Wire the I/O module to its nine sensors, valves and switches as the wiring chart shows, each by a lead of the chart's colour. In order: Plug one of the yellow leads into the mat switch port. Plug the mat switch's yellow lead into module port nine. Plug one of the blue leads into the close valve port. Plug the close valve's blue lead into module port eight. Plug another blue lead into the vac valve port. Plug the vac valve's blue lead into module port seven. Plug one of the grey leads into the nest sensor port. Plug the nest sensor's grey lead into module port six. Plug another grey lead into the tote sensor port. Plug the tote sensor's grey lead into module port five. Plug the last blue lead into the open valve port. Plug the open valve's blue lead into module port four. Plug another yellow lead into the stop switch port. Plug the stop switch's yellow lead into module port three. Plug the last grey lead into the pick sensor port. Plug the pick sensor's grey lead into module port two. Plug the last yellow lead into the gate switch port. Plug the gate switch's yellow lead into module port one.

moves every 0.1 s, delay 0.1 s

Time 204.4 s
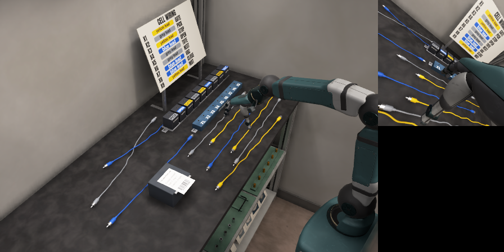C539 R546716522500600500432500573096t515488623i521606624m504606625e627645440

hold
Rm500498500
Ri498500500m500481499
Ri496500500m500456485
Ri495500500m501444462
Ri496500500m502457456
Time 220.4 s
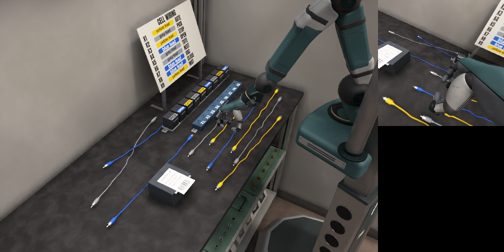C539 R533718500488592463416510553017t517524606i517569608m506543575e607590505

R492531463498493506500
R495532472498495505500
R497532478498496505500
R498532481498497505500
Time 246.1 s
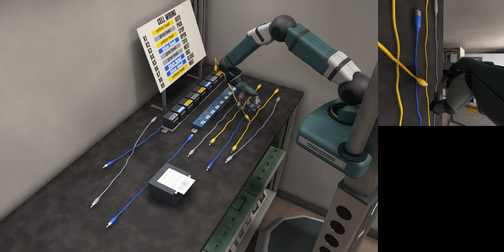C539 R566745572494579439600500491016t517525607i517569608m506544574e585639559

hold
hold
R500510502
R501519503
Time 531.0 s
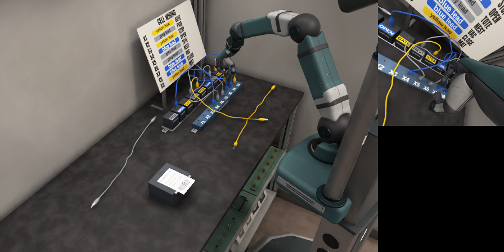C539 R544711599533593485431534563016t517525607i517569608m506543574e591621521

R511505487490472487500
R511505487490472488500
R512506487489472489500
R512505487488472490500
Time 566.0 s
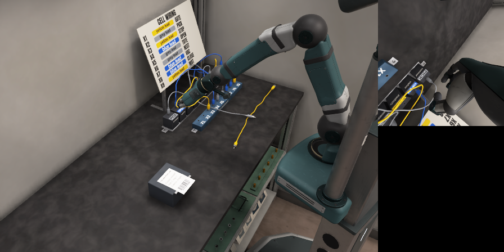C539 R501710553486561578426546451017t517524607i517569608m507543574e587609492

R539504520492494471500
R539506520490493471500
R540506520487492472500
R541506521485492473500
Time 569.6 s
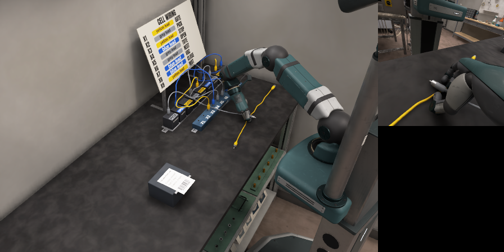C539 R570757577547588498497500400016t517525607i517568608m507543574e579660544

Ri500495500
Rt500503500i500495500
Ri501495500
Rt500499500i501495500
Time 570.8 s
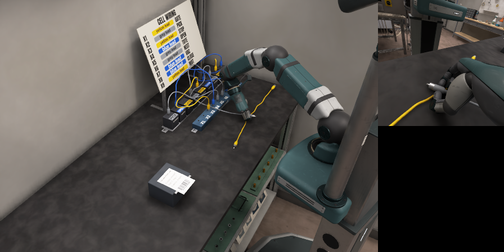C539 R570757577547588498497500400006t518527607i519553608m507543574e579660544

Rt502520491i504484488
Rm500500497
R500496500t502517491i504482488m500500497
R500490500m500500497
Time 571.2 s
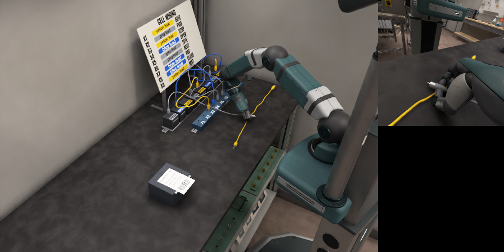C539 R570756577547588498497500400001t518533606i519554608m507544570e579660544

R500481500i504481487m500500497
R501472500
R501473500t502516490m500500497
R500485500
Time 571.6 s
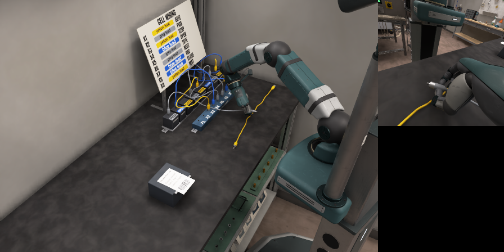C539 R570747577547588498497500400001t518533607i519555609m507544567e580655542

hold
Ri504480486m500501498
hold
R499490500506502501500
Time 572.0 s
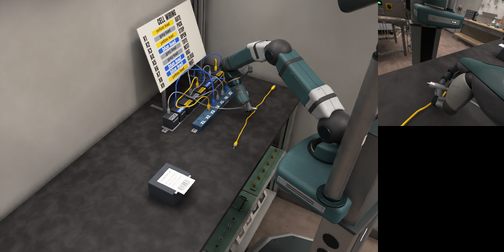C539 R570745577547588498497500400002t518533607i519555609m507544564e580653542

R495470498517506503500
R492454496526509505500
R492448496528511507500
R492449497527512508500
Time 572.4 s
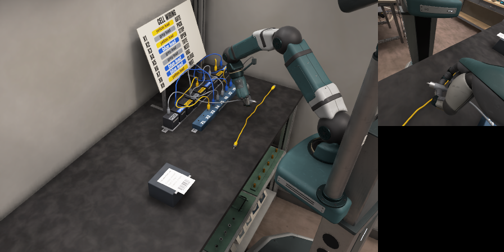C539 R566729576542588522484531406002t518533607i519555609m507545564e586630528

R492449498526513510500
R492451498526513512500
R490454497525513513500
R484462494524512515500
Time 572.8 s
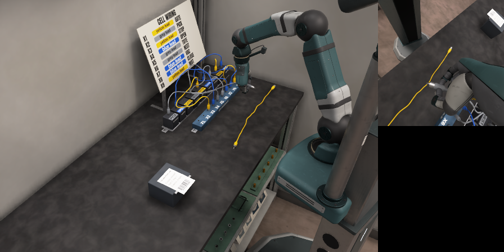C539 R562708576534581548459558430002t518533607i519555609m507545564e597611507

R476474491523511517500
R469486487522509520500
R462497484520507522500
R457504481518506524500
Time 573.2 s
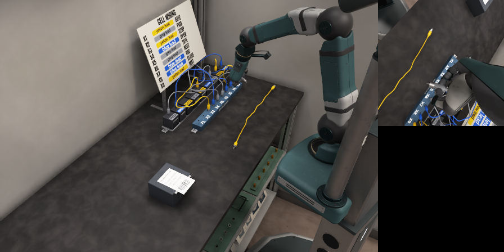C539 R549700572520570568433561457002t518533607i519555609m507545564e605604491

R454507480517505527500
R454509481515504528500
R455513483512503529500
R456522490510503528500
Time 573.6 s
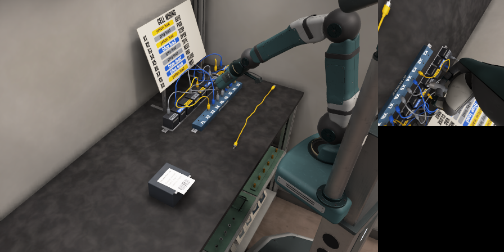C539 R530703566500558581410536474002t518533607i519555609m507545564e605603487

R459535501508503527500
R465546510507503523500
R474550515505503517500
R483547515503503511500
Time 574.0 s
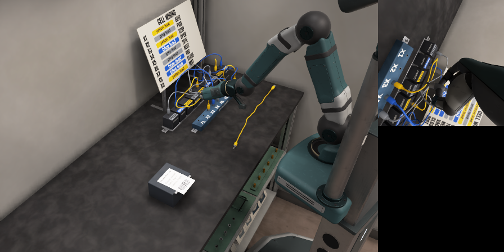C539 R517717569487549586402508481002t518533607i519555609m507545564e591609498

R492540513502502506500
R497536510501502503500
R499533508
R500525506500501500500
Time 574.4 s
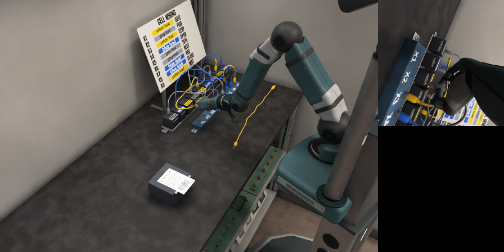C539 R514735575487546588401500485002t518533607i519555609m507545564e574625513

R501512503
hold
hold
hold
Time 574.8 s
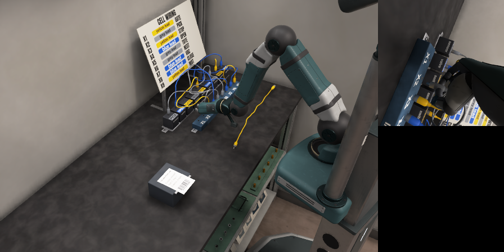C539 R514738575487546588401500485002t518533607i519555609m507545564e573628514

hold
hold
R499505498
R497510496500499500500
R498511497
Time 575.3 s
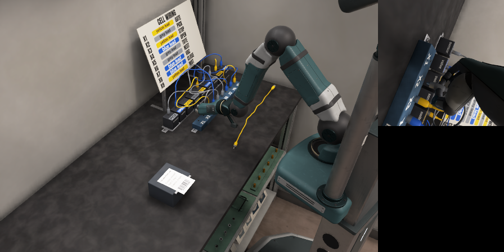C539 R514739575487546588401500485002t518533607i519555609m507545564e572628515

R499508500
R500505502
R500503504
hold
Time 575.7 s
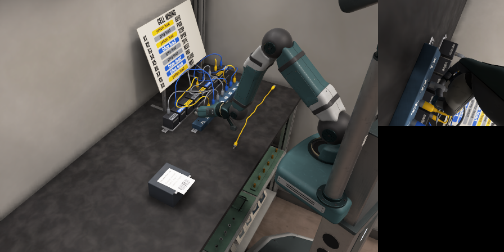C539 R513742575487546588401500485001t518533607i519555609m507545564e570631516

R500502502500500500500
hold
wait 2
R501502502
R501505502
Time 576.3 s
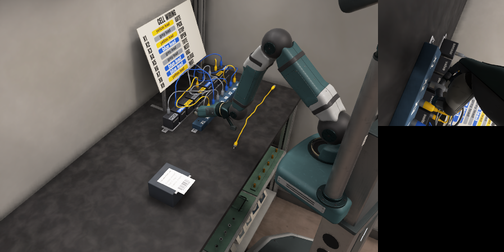C539 R513742575487546588401500485001t518533606i519555609m507545564e570631516

R500509502
R500512501500500500500
R501513501
R501511501
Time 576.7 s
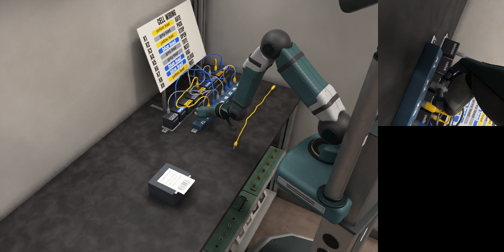C539 R513744575487545588401500485001t517534606i519555609m507545564e569633517

hold
R501504501
R501501502
R501500502
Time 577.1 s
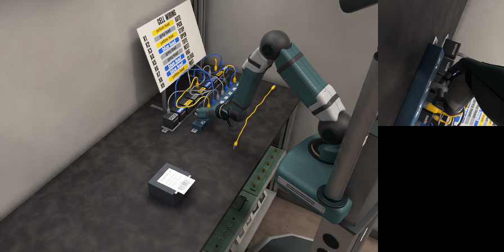C539 R513744575487546588401500485001t517533606i519555609m507545564e569633517

hold
hold
Rt501513494i503484490m500500499
Rt500504498i501494497
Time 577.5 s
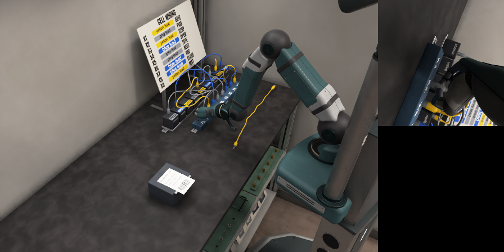C539 R513744575487546588401500485001t518533606i519555609m507545564e569632517

Rt500499500i500501500m500500501
Rt500497500i500502500m500500501
Rt500494499i500504499
R500501501t498487500i498515498m500499504
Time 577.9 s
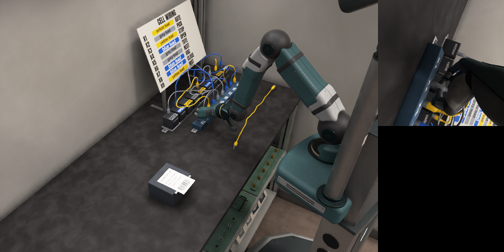C539 R513744576487546588401500485005t518531606i519558610m507545564e569633517

Rt499489499i498516497m500500506
Rt499496500i498509498m500500506
R500499498t501503500i500501500m499500506
R501495488500498500500m499499505
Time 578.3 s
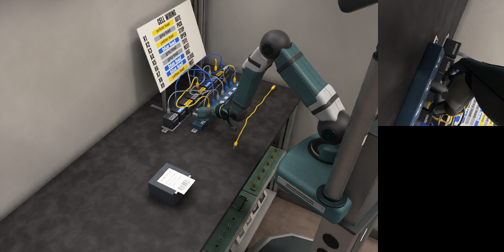C539 R513744576487546588401500485022t517521606i517572607m507544569e569633517

R503489476500497500500
R505479467500496500500t500501500i500499500
R506468465500495500500
R511458470
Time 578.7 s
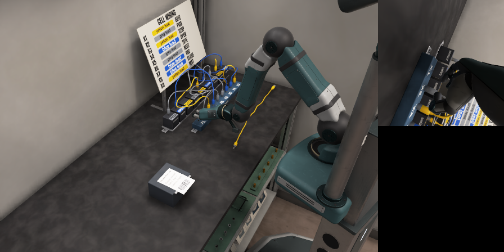C539 R515737565482546587402500480017t517525606i517570608m506543574e574623509

R517451480499499500500
R526451500498504500500
R533456521497509500500
R539469535496513500500
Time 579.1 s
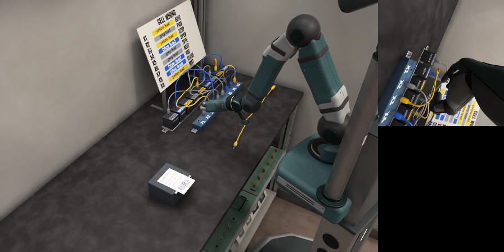C539 R524718560484547587402500482016t517525606i517569608m506543574e592609497

R543480542496515499500
R546491545497516499500
R547499547497516500500
R547505547496516500500
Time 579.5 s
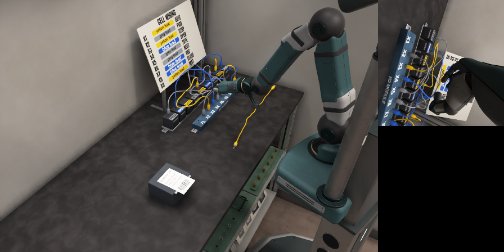C539 R539711574500551586400500500016t517525606i517569608m506543574e600606496

R548506547496516500500
R549507547497516501500
R550507547497515501500
R549507547497515501500
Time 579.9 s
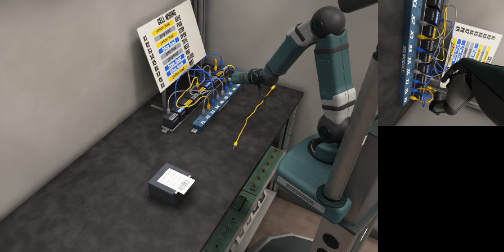C539 R559713593518556581403499522016t517525606i517569608m506543574e603608503

R549506547497515501500
R549507546497514501500
R549508545497513501500
R546512542497512501500
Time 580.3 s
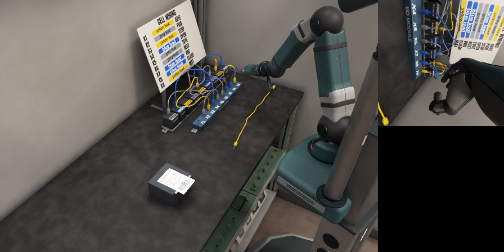C539 R578716612533561572409499542016t517525606i517569608m506543574e606612513

R541516537497510501500
R536521532498509501500
R531524528499507501500
R525526523499506501500
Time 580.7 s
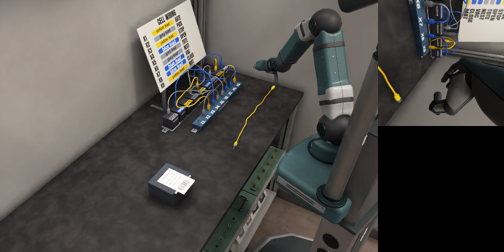C539 R597724629543565563417500556016t517525606i517569608m506543574e610621528

R521528519499505501500
R518529516499504500500
R516528515499503500500
R516528515500504501500
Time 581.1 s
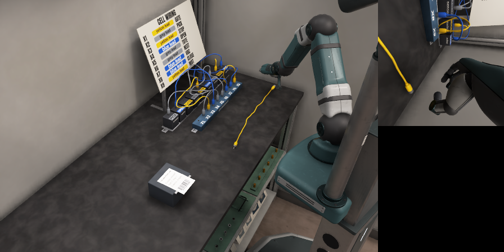C539 R605736637547566559421500562016t517525606i517569608m506543574e612630537

R514526513500503501500
R509516508
R503505502500501500500
hold
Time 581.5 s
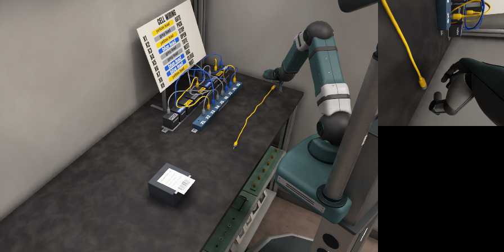C539 R610745642548567557424500565016t517525606i517569608m506543574e613636542

R500500500
R500502500
R499510498
R498518497
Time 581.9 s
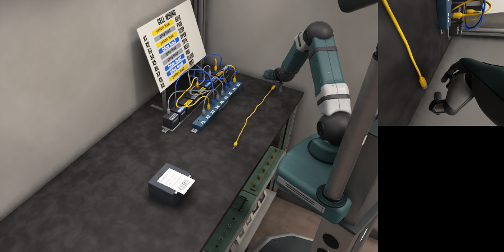C539 R610745641548567557424500565016t517525606i517569608m506543574e613637543

R499520498
R499518498500500500500
R499515499
R499514499
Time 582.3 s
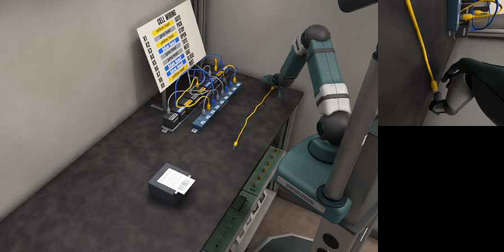C539 R610754640548567557424500565016t517525606i517569608m506543574e613642546

R500508500
R500503500
hold
hold
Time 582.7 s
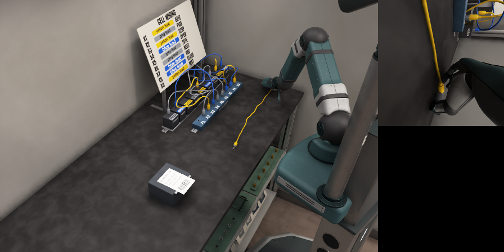C539 R610756640548567557424500565016t517525606i517569608m506543574e613644547

Rt501504500i501495500
hold
hold
Ri501495500
Rt500502500i500495500
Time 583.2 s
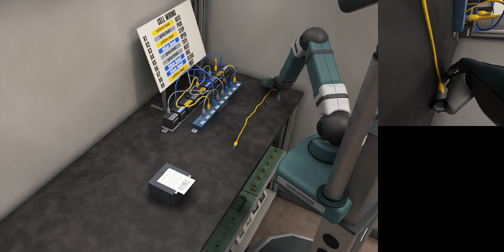C539 R610756641548567557424500565011t517529606i518565608m506543574e613644547

Rt500497500
Ri500495500
Ri501495500
hold
